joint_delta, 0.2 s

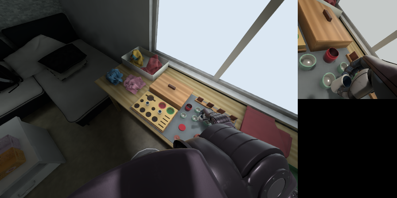R joints -44 33 29 107 25 -43 30, 236 -466 858, 0 -1 -100, 83 -56 0, 22, tips 12 21 105, 21 55 105, 5 56 105, -8 34 48, -18 34 44. Torso joints 803. Base. Head -21 57. Camera 114 -28 1510, 51 -19 -84, -35 -94 0

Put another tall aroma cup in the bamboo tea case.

R561476448555439426519485t502516496i498492498m500494497r500500499l500500500 E501500
